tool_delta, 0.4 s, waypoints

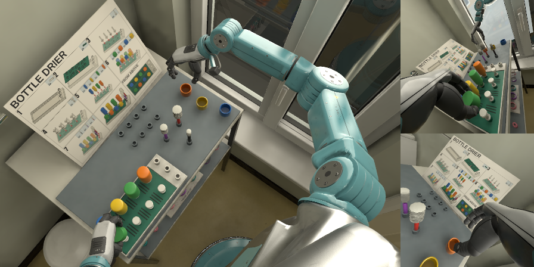R -42 926 541, -6 98 -18, -94 0 33, 49, tips 15 15 125, 22 78 125, 4 79 125. L -200 901 73, 9 98 16, 19 14 -97, 32, tips 15 -23 124, 21 -69 125, 4 -69 125. Base. Camera 1035, 1 93 36, 100 -1 0

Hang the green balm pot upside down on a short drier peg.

R486499553501479494500t500500500i500501500m500501501 L496507537484488497486t501493499i499503499m500504499 B500500499
